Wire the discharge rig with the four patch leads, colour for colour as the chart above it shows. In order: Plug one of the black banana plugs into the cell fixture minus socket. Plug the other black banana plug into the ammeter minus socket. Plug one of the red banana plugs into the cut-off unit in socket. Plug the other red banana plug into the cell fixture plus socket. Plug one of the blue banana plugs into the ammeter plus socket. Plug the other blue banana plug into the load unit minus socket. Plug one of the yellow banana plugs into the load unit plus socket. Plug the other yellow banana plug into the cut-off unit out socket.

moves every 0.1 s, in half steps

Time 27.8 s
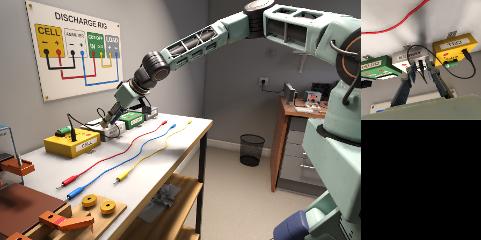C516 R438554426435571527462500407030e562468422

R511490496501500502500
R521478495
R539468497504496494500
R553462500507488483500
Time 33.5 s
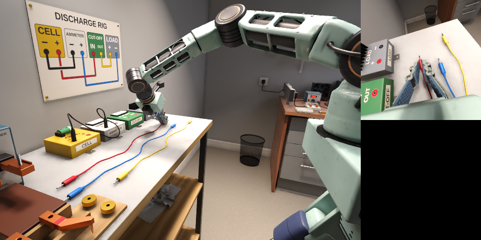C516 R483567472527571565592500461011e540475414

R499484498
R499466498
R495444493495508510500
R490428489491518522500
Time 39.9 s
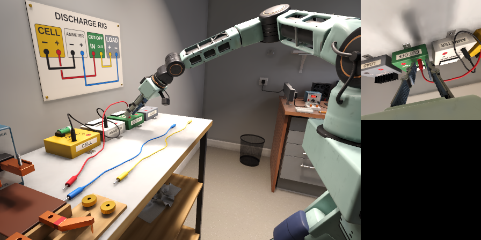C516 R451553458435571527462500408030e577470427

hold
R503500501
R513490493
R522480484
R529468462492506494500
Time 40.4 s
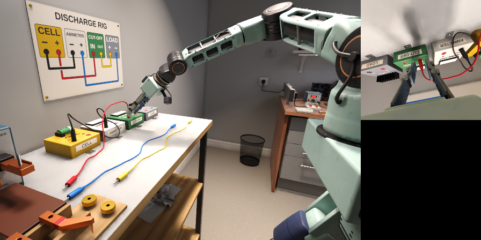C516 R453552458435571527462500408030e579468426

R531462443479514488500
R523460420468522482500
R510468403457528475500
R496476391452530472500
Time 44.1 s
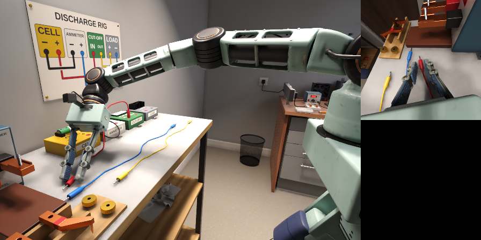C516 R436566361496571430400500506024e522491402

R499510496e496498495
R500500500e501504502
Re501502502
hold
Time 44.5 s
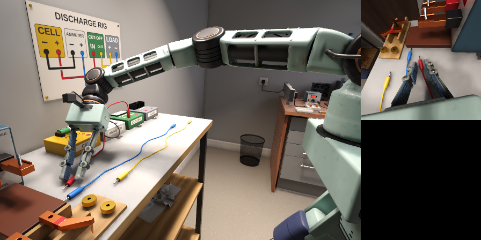C516 R436566361496571430400500505024e522491402

hold
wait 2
R500500500500500500476
hold
hold
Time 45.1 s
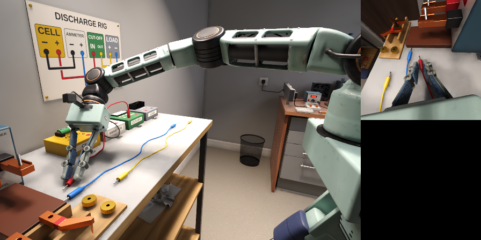C516 R436566361496571430400500505012e522490402

hold
hold
hold
hold
hold
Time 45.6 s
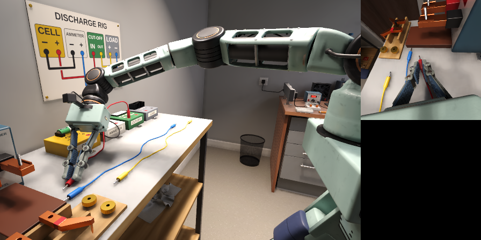C516 R436566361496571430400500505011e522490402

R501484502
R501466504503498501500
R503442514511492507500
R506426523520486514500
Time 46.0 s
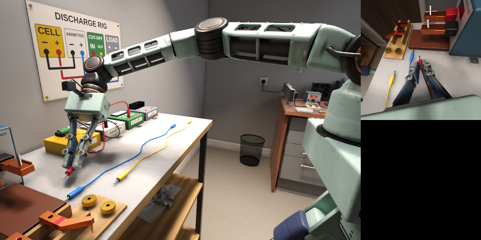C516 R437557363496575434400496502011e524485402

R510418539531478521500
R508420554540472524500
R507432561543470525500
R507448563543470525500
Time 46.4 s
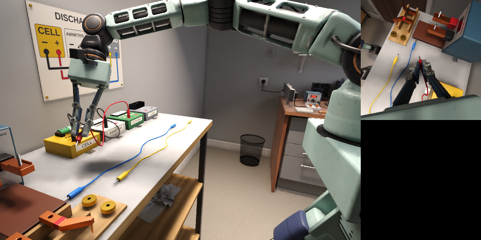C516 R438543373493588454404482481011e530465402

R504460564543470525500
R501470563543470527500
R497478558543472527500
R495484557543472527500
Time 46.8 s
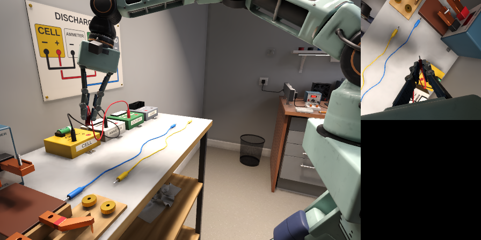C516 R438535388478597485418474449011e538451401

R491492554543470527500e535448485
R488500551543470527500
R485506548543472527500
R484510546543472527500e525478498
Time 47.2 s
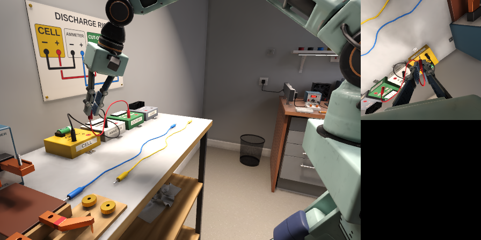C516 R435536400459591510437480425011e545441398

R482518540543472525500e521496512
R480524533541472526500e512508515
R481530524538474523500e505518520
R484532514533478520500e503536533
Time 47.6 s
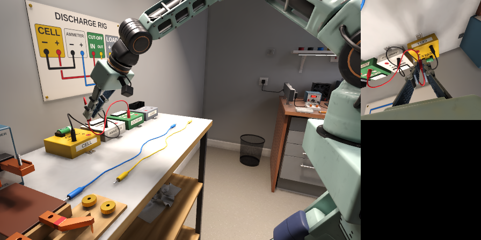C516 R431541406440577524457495410011e548442401

R486532509522486514500e501548540
R489528506512492509500
R493520505
R499512504
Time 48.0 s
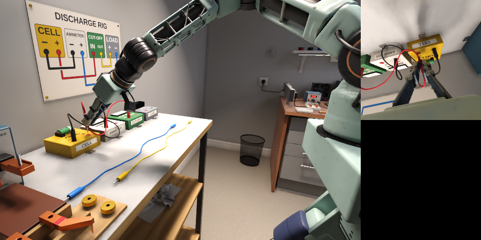C516 R429547407435571526462500407011e548451407

hold
R500502500
hold
hold
hold
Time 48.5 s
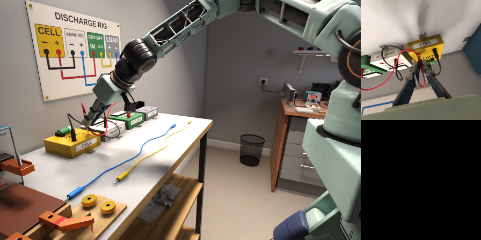C516 R429547407435571527462500407011e547451408

R503506497
R504510494
R507510495501500502500
R508506499
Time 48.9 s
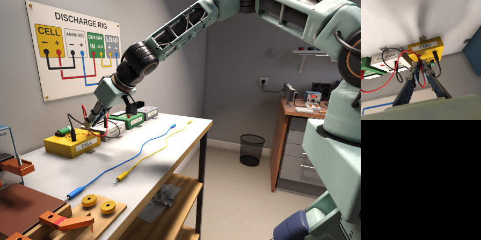C516 R430549406435571527462500407011e548452408

R509502507
R510500516
R509500520
R510500522
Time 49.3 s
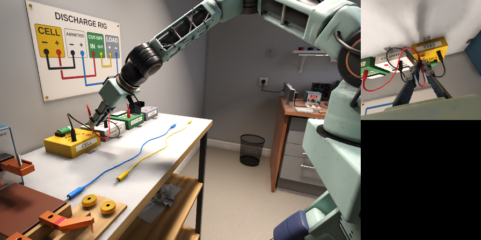C516 R433549409434570527462500407011e550452410

R505500515
R498498505
R489494493
R484490484
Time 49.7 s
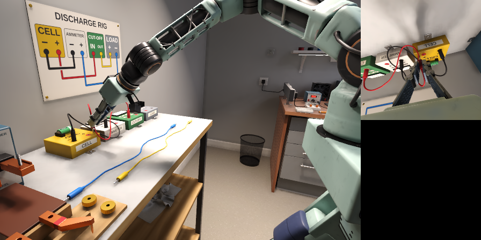C516 R432548410434570527462500407011e550452410

R483492481e482492485
R485494482
hold
R497500499
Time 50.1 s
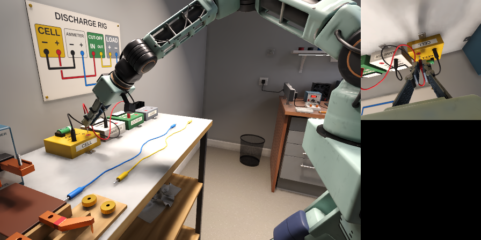C516 R429547407434570527462500408011e547451408

hold
hold
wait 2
R503504501
R503508501
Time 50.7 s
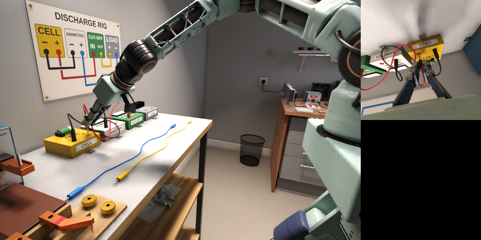C516 R429548407434570527462500407011e547452408

R501510502
R500510500
R500510500
R500512500
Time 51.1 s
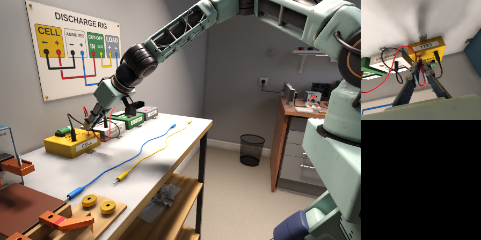C516 R429550407434570527462500407011e547454409

R500510500
R500506500
R500504500
hold
hold
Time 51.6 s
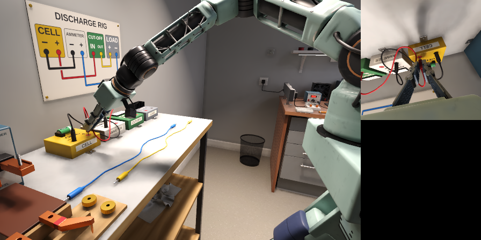C516 R429551407434570527462500407011e547455409

R500514500
R502526499499500498500
R504532499499500496500
R506534498498500494500
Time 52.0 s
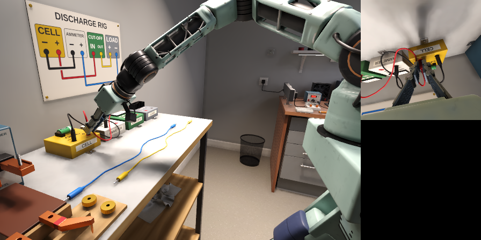C516 R429554407434570527462500407011e546457411

R508534497e490508497
R509538497495500493500e490506497
Re491508499
R508532497
